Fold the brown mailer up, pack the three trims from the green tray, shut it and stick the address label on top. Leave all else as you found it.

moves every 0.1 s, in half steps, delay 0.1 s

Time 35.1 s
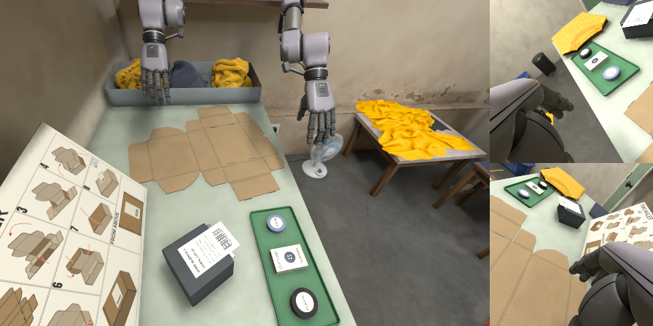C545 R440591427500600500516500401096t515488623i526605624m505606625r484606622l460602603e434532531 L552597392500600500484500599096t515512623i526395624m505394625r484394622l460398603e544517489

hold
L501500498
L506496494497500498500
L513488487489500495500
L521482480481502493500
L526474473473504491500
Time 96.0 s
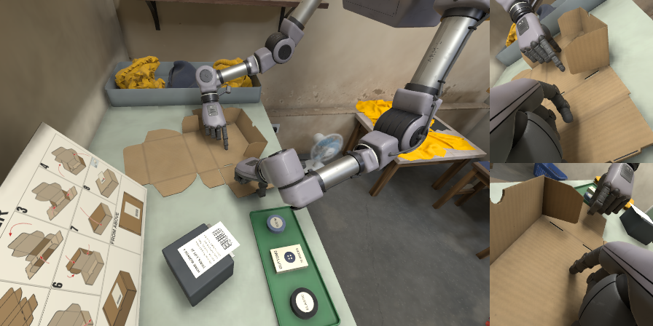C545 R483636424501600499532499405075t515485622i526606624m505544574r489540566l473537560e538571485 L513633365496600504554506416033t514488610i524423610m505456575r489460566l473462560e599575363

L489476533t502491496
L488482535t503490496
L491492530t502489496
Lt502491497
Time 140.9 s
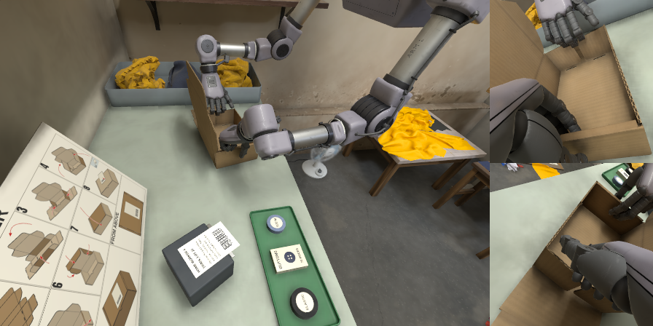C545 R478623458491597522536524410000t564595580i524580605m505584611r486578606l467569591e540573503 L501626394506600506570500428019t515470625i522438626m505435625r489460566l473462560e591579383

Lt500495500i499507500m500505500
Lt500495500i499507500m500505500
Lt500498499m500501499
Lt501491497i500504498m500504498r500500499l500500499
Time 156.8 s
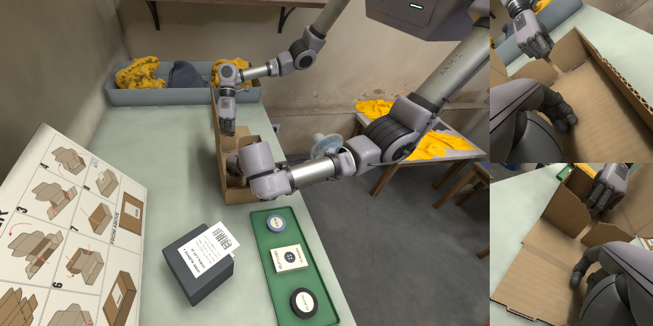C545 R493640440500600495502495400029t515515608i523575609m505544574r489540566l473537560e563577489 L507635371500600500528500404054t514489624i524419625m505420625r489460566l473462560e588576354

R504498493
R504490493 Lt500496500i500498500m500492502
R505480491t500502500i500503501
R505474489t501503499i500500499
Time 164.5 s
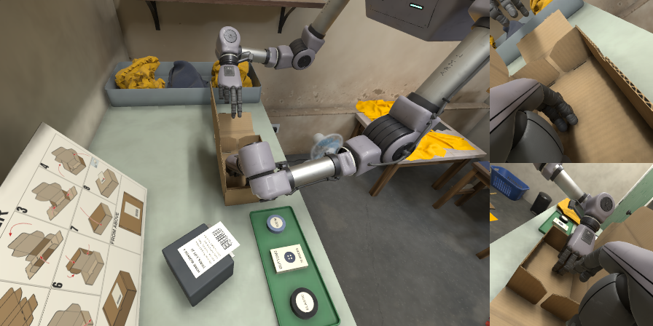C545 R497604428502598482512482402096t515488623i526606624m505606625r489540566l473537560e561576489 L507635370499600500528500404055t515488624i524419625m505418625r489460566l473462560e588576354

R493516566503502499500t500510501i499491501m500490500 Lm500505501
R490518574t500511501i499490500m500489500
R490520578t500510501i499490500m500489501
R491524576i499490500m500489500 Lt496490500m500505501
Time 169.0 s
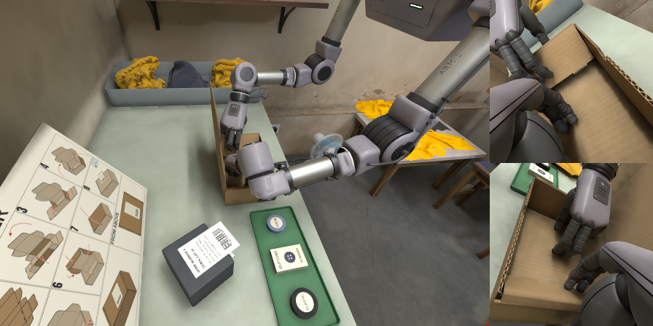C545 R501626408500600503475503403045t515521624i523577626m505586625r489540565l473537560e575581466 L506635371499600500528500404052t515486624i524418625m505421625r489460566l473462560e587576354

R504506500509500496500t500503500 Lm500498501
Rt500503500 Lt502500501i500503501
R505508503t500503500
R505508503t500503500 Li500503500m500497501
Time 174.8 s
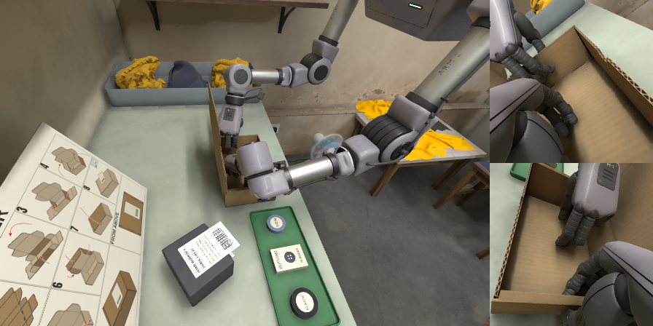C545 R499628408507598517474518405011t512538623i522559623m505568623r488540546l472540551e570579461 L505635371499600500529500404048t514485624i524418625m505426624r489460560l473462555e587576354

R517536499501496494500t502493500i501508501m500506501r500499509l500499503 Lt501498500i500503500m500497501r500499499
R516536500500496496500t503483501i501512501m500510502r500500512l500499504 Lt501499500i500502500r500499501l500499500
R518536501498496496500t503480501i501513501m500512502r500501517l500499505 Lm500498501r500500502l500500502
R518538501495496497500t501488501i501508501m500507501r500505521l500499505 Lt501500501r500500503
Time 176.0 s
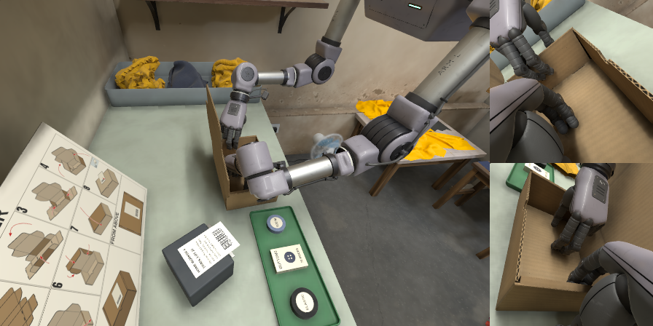C545 R500627408498600500473500404043t515519624i523574625m505580626r489543575l473538559e576581468 L505635370499600500529500404054t515491624i523423625m505421625r489460564l473462557e587576354

R506492501r500500499 Lt500497500
R505496503501498498500m500499500r500495493 Lr500500501
Rm500498500r500494490
Rm500498500r500495492
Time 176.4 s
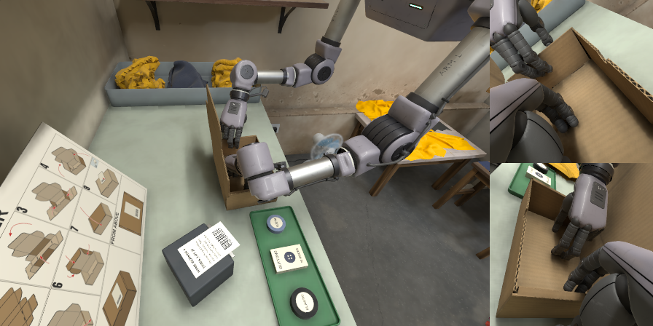C545 R500625408500600500475500403041t515519624i523574625m505577625r488545574l473538559e575581467 L505635370499600500529500404054t515490624i523422625m505420625r489460564l473462558e587576354

Rm500498500
Rr500499498 Li500497500
hold
R509504505
hold
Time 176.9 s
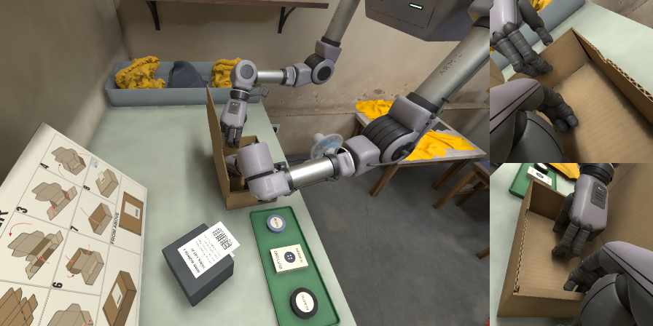C545 R500625408500600500475500403040t515519624i523574625m505574625r489540566l473538559e575581467 L505635370499600500529500404054t515490624i523422625m505420625r489459565l473462558e587576354

R509504505
R507504504
hold
hold
R500500496498496499500
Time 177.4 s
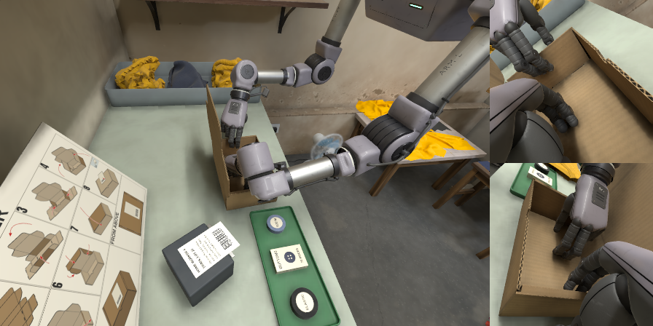C545 R501625408500600500475500403040t515519624i523574625m505574625r489540566l473538559e575581467 L505635370499600500529500404054t515490624i523422625m505420625r489459565l473462558e587576354

R494498487498492499500
R490492485500490500500
R493490489500490500500
R498484496497492501500
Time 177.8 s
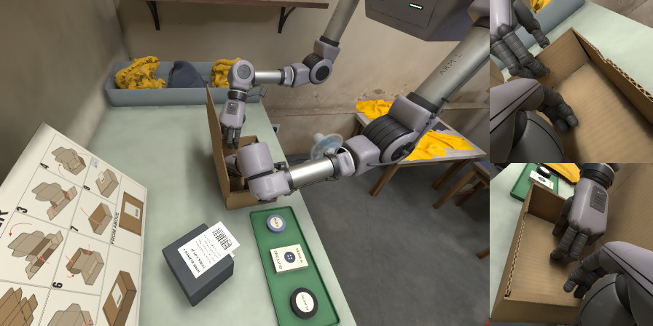C545 R499624405500600500480500402040t515519624i523574625m505574625r489540566l473538559e572580465 L505635370499600500529500404054t515490624i523422625m505420625r489459565l473462558e587576354

R503482502497494501500
R507490504
hold
hold
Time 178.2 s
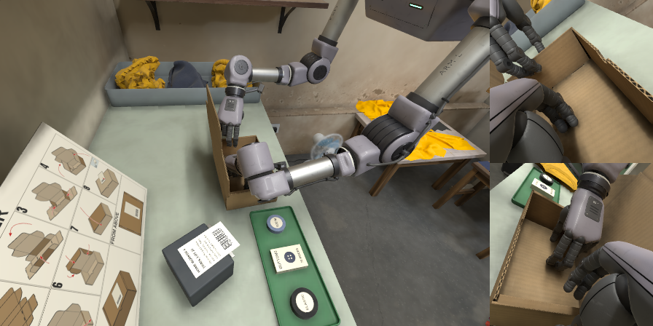C545 R498620405499600498484498401040t515519624i523574625m505574625r489540566l473538559e570580465 L505635370499600500529500404054t515490624i523422625m505420625r489459565l473462558e587576354

hold
R503516502509502496500
R503530499519506495500
R504532498523506493500
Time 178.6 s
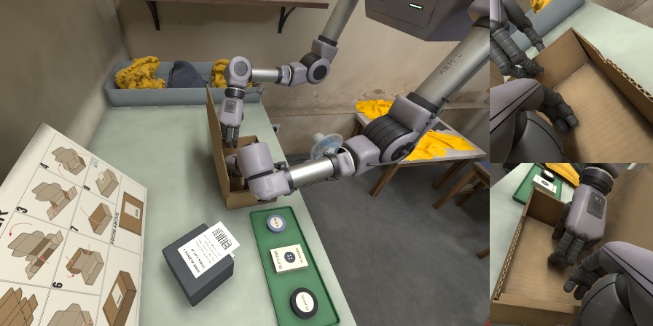C545 R498622405501600503483503401040t515519624i523574625m505574625r489540566l473538559e570580464 L505635370499600500529500404054t515490624i523422625m505420625r489459565l473462558e587576354

R505532499521502492500
R503530499518502490500
R503526499514502488500
R506528506511502490500
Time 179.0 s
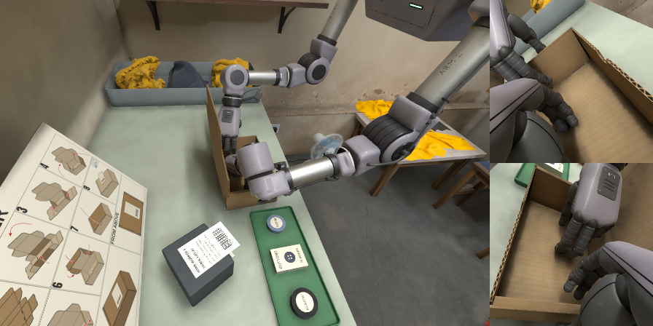C545 R497627403507598517481518403040t515519624i523574625m505574625r489540562l473538559e567578458 L505635370499600500529500404054t515490624i523422625m505420625r489459565l473462558e587576354

R507532511507500492500r500500503
R509532512503500495500r500500505
R510532515500500496500r500500508
R512530519498500496500r500500509
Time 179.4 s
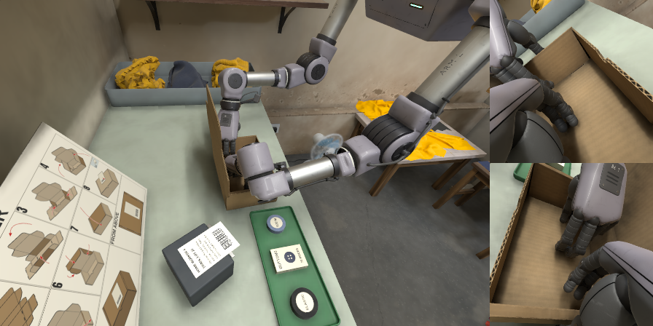C545 R497628402507598519482520404040t515519624i523574625m505574625r489540558l473538559e565577456 L505635370499600500529500404054t515489624i523421625m505419625r489459565l473462558e587576354

R512532519498500496500r500501510
R514532520495500497500r500501511
R515532521494500499500r500501513
R514534523491500499500r500501513
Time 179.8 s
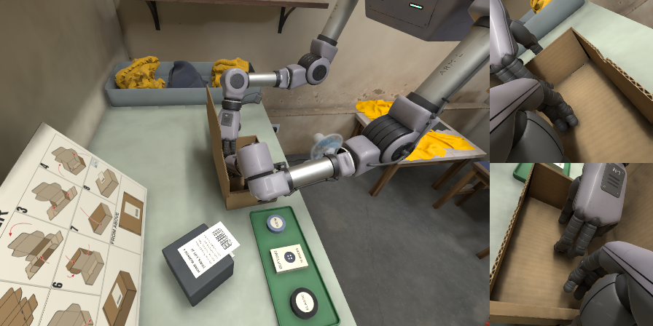C545 R497629402503599515482516403040t515519624i523574625m505574625r489540558l473538559e567578457 L505635370499600500529500404054t515489624i523421625m505419625r489459565l473462558e587576354

R517534522489500498500r500501513
R516534524488500497500r500501513
R516532524489502495500r500501513
R517522522492502493500r500502514
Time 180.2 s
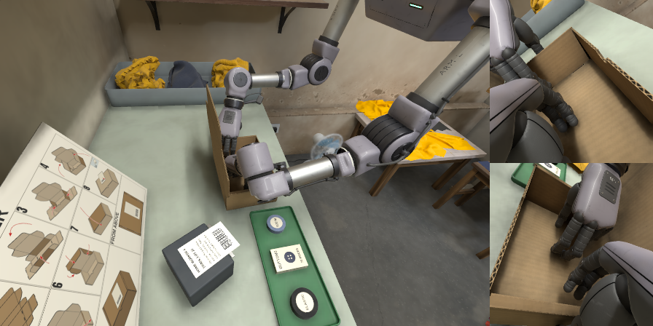C545 R496628402497600507482506402040t515519624i523574625m505574625r489541561l473538559e570579460 L505635370499600500529500404054t515489624i523421625m505419625r489459565l473462558e587576354

R515512521495502490500r500502514
R515504518496500491500r500501513
R512500514495500492500r500501512
R513494510494500494500r500501508
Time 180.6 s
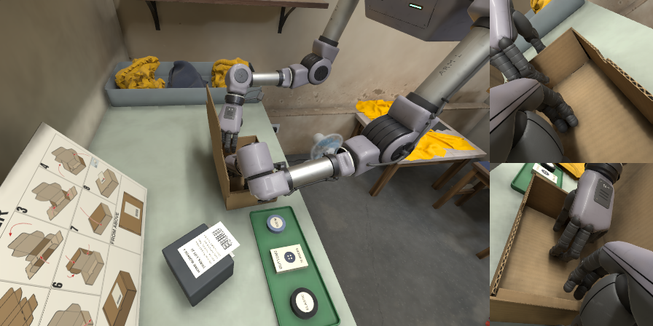C545 R497626404498600503482502402040t515519624i523574625m505574625r489542573l473538559e571580463 L505635370499600500529500404054t515490624i523422625m505420625r489459565l473462558e587576354

R510492506r500500505
R509494505r500499501
R507500504498500499500r500498497
Rr500498492
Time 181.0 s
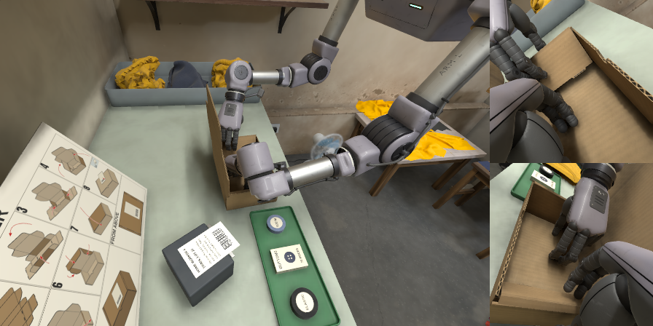C545 R498624404500600500482500402040t515519624i523574625m505575626r489541579l473538559e571580464 L505635370499600500529500404054t515490624i523422625m505420625r489459565l473462558e587576354

Rr500499492
R504504505498502499500t500502500i500498500r500500491
R505506508490502501500t500505500i500495500m500499500
R505510510485500502500
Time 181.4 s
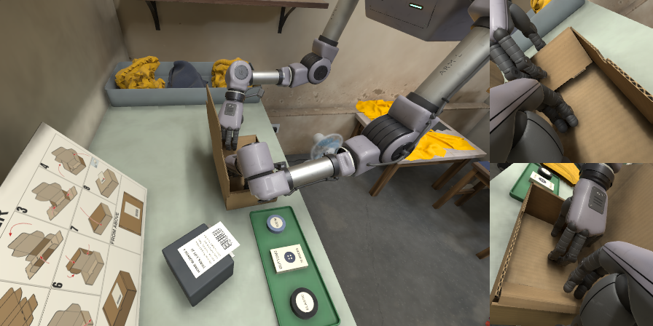C545 R498624404499600498481498402039t515520624i523573625m505575626r489540568l473538559e571580465 L505635370499600500529500404054t515490624i523422625m505420625r489459565l473462558e587576354

R507514511482500503500t500505500i500495500
R506512509482500503500t500504500i500495500
R508512507484500504500t500504500i500495500
R508510507485500502500t500504500i500500499
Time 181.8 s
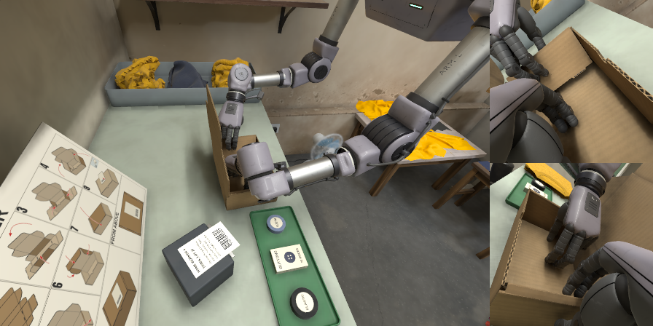C545 R498626405497599485482484403030t515526624i522568626m505575626r489540566l473538559e572581469 L505635370499600500529500404054t515490624i523422625m505420625r489459565l473462558e587576354

R508510507487500502500t500504500i500501500
R506510506492500502500t500504500
Rt500504500
R507506504498500499500t501506498i500496499m500495499
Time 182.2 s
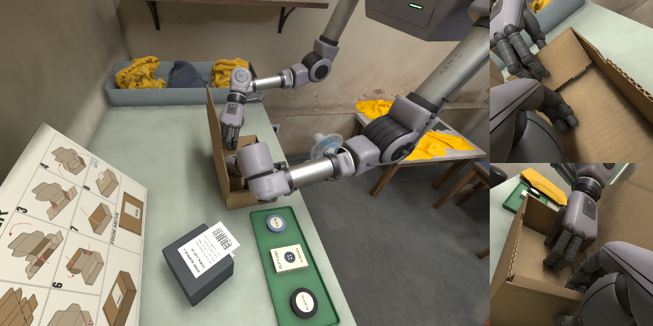C545 R498627405495597476482476405026t515530625i522568626m505575626r489540566l473538559e574581472 L505635370499600500529500404054t515490624i523422625m505420625r489459565l473462558e587576354

R507506504t502521492i499488496m500488496r500500497l500500498
R505508503t504533484i499482494m500481493
R506512501t505535482i499484494m500483493r500500497l500500497
R505516499t505533483i499489497m500488496r500500497
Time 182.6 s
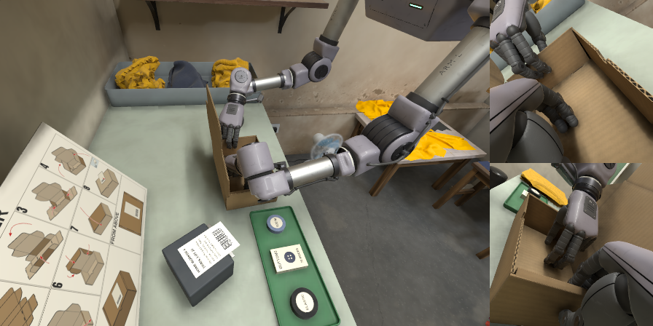C545 R498628406495597476482476405008t514538622i521557622m505565622r489541564l473538557e574581472 L505635370499600500529500404054t515491624i523422624m505420625r489459565l473462558e587576354

R507520497l500500498
R507524497i499490496m500488496r500500497l500500498
R507526497504502498500r500500497l500500498
R507526497508502495500r500500497l500501498
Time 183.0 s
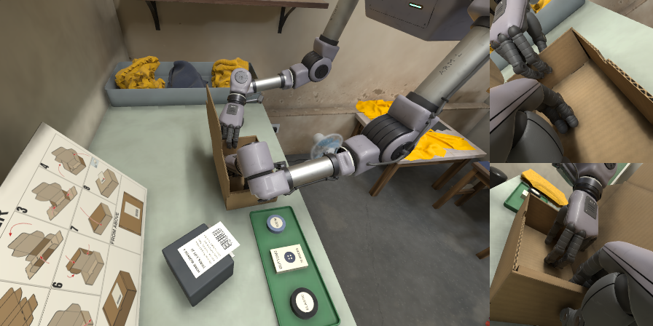C545 R498628406494597475483475405006t514539622i521556623m505564623r488542563l473538555e574581472 L505635370499600500529500404054t515491624i523423624m505421625r489459565l473462558e587576354

R508526495514502492500r500500497l500501498
R506526494521500492500
R506528494524500491500
R507528492525502490500i499490496r500501497l500501499
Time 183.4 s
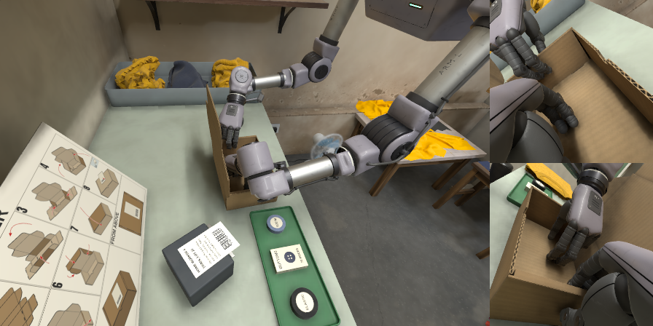C545 R497628406495599485483484403006t514539622i521556622m505564623r488542560l473539552e573581470 L505635370499600500529500404054t515491624i523423624m505421625r489459565l473462558e587576354

R507528492528502489500
R507530492528502489500r500501497l500501499
R506530494527502486500
R508532495527502486500
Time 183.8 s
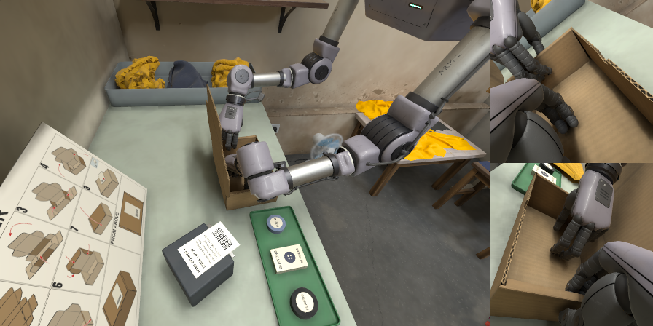C545 R497628405497600502481501402007t514537623i521555622m505562623r488542555l472540551e572580465 L505635370499600499529500404054t515491624i523423624m505421625r489459565l473462558e587576354

R507532497525502482500
R507532497523502477500
R507532500522502476500
R506534501516504477500t506535481r500502505
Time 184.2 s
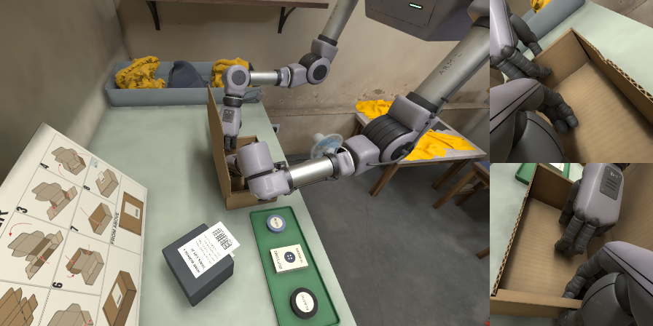C545 R497627404503599516482516403007t514535624i521553622m505561622r488541550l472540551e568578459 L505635370499600499529500404054t515491624i523423624m505421625r489459565l473462558e587576354

R506534501511504481500
R507534504
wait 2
Rt503520493i500497499m500496499r500501504
Rt499500500i500499500m500499500r500500501
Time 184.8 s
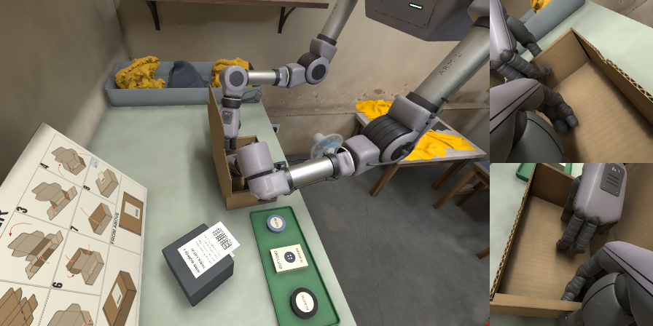C545 R497627404506598520482520404007t513534624i521552621m505561622r488541549l472540551e566577457 L505635370499600499529500404054t515491624i523423624m505421625r489459565l473462558e587576354

Rt500499500i500501500m500501500r500500501
Ri500502500r500500501
Rt501502499i500503500m500503500
Rt501502499i500503501m500503501r500500503
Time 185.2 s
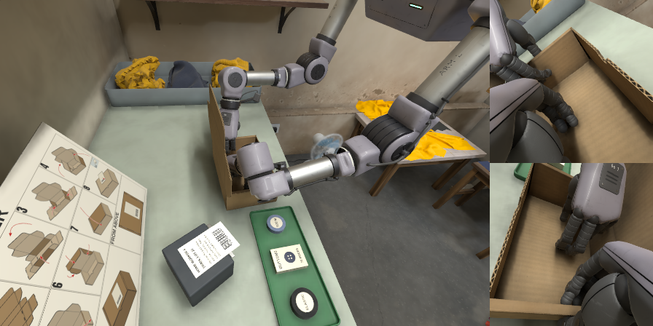C545 R497628403507598520481521404013t512529625i521553621m505561622r488541546l472540551e565577456 L505635370499600500529500404054t515490624i523422625m505420625r489459565l473462558e587576354

Rt502497499i501509502m500508502r500499510l500498503
Rt503493499i501514503m500512502r500499515l501497504
Rt503489500i502517503m500514502r500500520l500498507
Rt503490500i501513502r500502518l500499506
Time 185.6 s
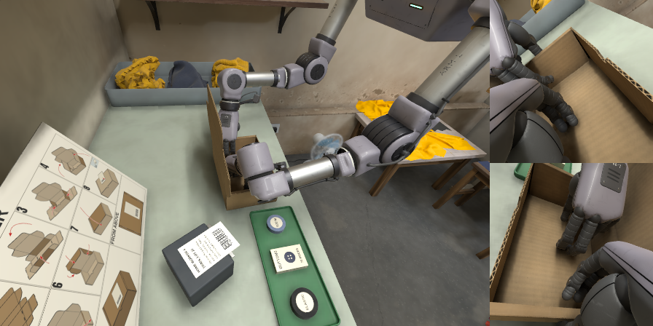C545 R497629403509597521482522404030t514523624i522565624m505572624r488539554l473537554e564577456 L505635370499600500529500404054t515489624i523421625m505419625r489459565l473462558e587576354

Rt501495500r500502515l500500505
Rt499500500m500501500r500503514l500501505
Rm500499500r500503513
Rt499502500m500498500r500504514l500500499
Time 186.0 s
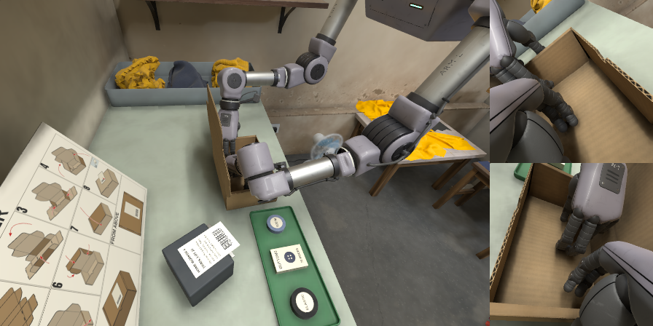C545 R497628403509597521482522404045t515517624i523575625m505578625r489540561l473537562e564577456 L505635370499600500529500404054t515489624i523421625m505419625r489459565l473462558e587576354

Rm500497500r500504515
Rr500504515
R511526516r500504515l500500499
R511520516
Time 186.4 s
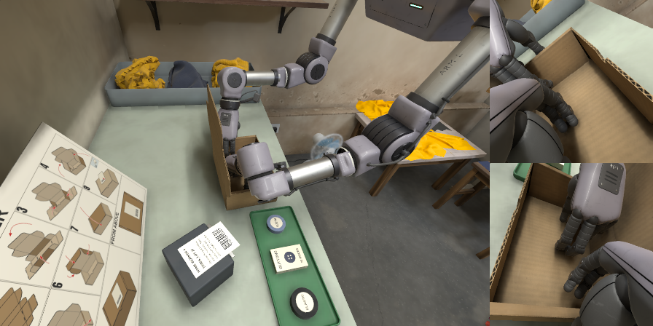C545 R497628403508598521481522404042t515518624i523575625m505576625r489541564l473537560e564577456 L505635370499600500529500404054t515489624i523421625m505419625r489459565l473462558e587576354

R511514516501500491500r500503515
R511508513500500493500m500500501r500503514
R512502512498500496500r500502511
R510498511493500500500r500501509
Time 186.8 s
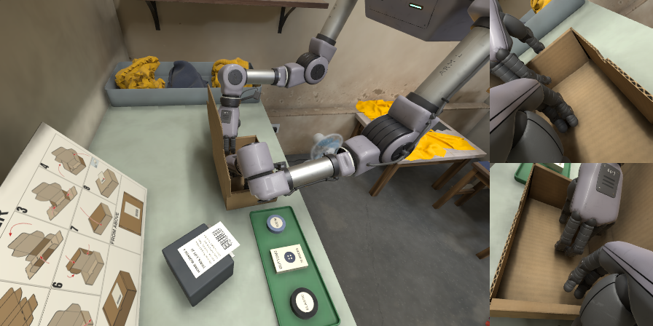C545 R497626404508598520481521404042t515518624i523575625m505576625r489542573l473537560e565577457 L505635370499600500529500404054t515490624i523422625m505420625r489459565l473462558e587576354

R511492509491498504500r500500506
R510486506489498507500r500500499
R509482505483500508500r500498492
R508480507478500505500r500498488
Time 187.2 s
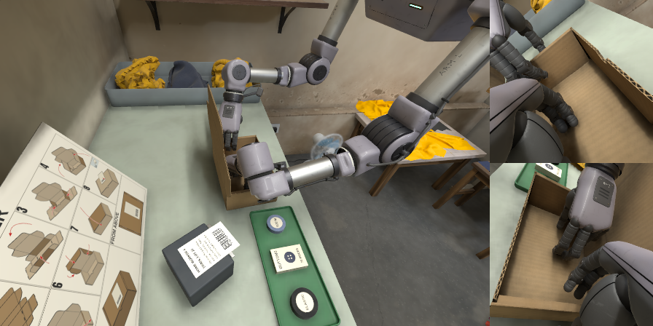C545 R498623405502599512481512402042t515518624i523575625m505575626r489542577l473537560e568579459 L505635370499600500529500404054t515490624i523422625m505420625r489459565l473462558e587576354

R506486509482500503500
Rr500499495
R506502501r500500498
hold
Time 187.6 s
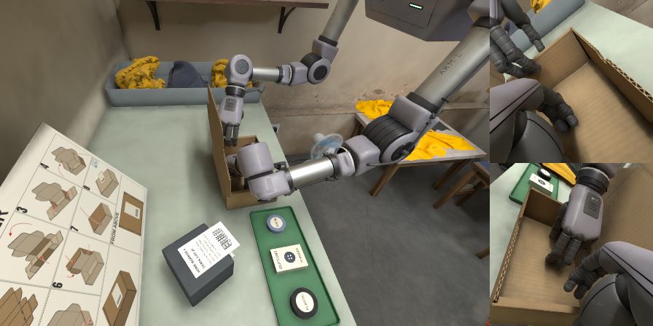C545 R498620405500600501481501402042t515518624i523575625m505575626r489540567l473537560e570580464 L505635370499600500529500404054t515490624i523422625m505420625r489459565l473462558e587576354

hold
R504482505496490500500t500496501i500504500m500504500 L521510504t500498501i500497501m500499501l500500501
R504462512490480501500t500495501i501505500m500505500 L520484503t500500501i500495501m500497501
R499458539493474500500 L510450503t501503500i501493500m500495500r500500501
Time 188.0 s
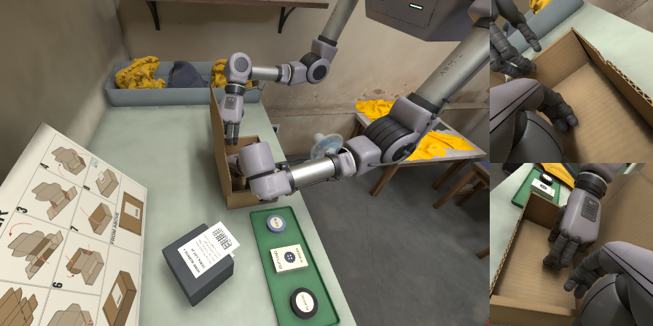C545 R498617405500600499486499401046t515516624i523577625m505578626r489540566l473537560e569580464 L508635370500600500528500404054t515488625i524420625m505419625r489459565l473462559e588576354

R492462568497470501500 L497418501t500504500m500495500l500500501
R488468584503470499500i500501500 L497408498i500497500
R491476584505472499500 L505414491501496498500t500502500
R495484565505478499500 L524436461501486498500
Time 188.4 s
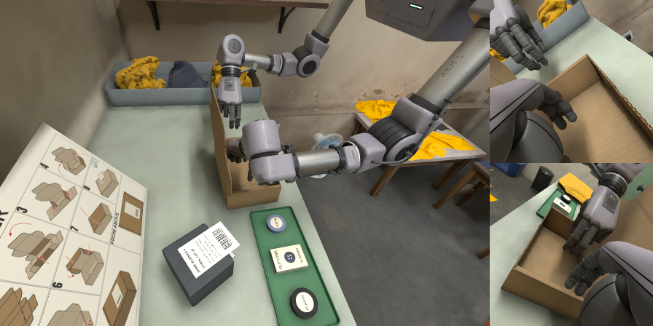C545 R497609420500600498507498400052t515513625i523580625m505580626r489540566l473537560e563578475 L508618370499600500529500404064t515492625i524414625m505414625r489459566l473462560e589577353

R496488545503486499500 L539462428500476500500
R500496519503492499500 L551488409500470500500
R500502507 L553500401501468498500
L552506403501466498500
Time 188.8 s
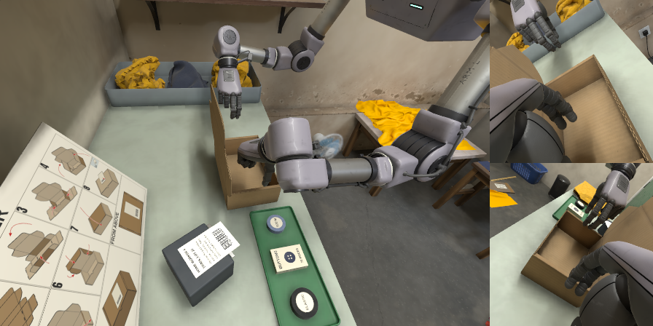C545 R496607428500600500517500401052t515513625i523580625m505580626r489540566l473537560e558576482 L516611355499600500545500411064t515493625i524414625m505413626r489459566l473462560e599577342

L552508403500466500500
L548520414498470499500
L538534430498476499500
L521542461500486500500
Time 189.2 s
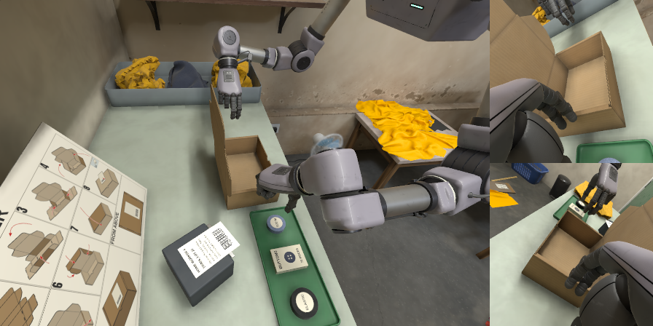C545 R496607428500600500517500401052t515513625i523580625m505580626r489540566l473537560e558576482 L527613335500600500565500424064t515493625i524414625m505413626r489459566l473462560e616572325

R499500502 L508542486
L500528500
L499510502
hold
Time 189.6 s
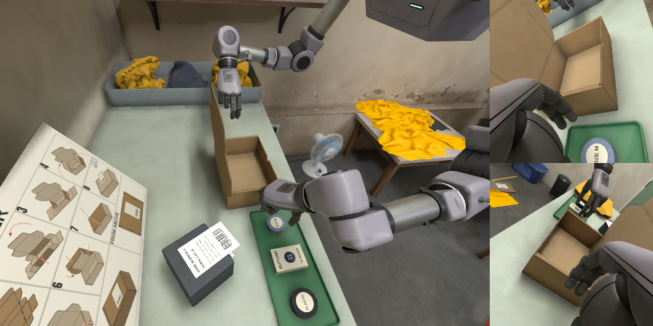C545 R496607428500600500517500401052t515513625i523580625m505580626r489540566l473537560e558576482 L528620332500600500568500427064t515493625i524414625m505413626r489459566l473462560e620571324

hold
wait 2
R498500499
R495500497
R495498497
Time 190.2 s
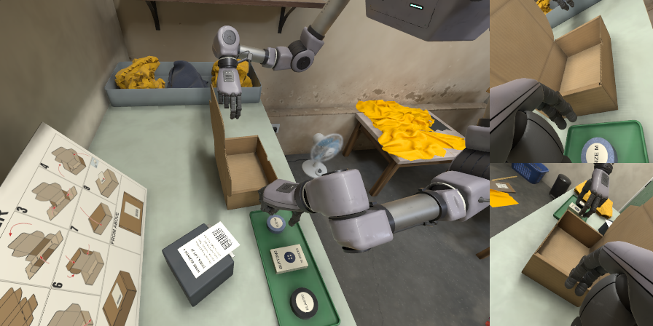C545 R496607428500600500517500401052t515513625i523580625m505580626r489540566l473537560e558576482 L528620332500600500568500427064t515493625i524414625m505413626r489459566l473462560e620571324

hold
hold
L503520502i500501500m500501500
L505540503t500496500i500504500m500504500
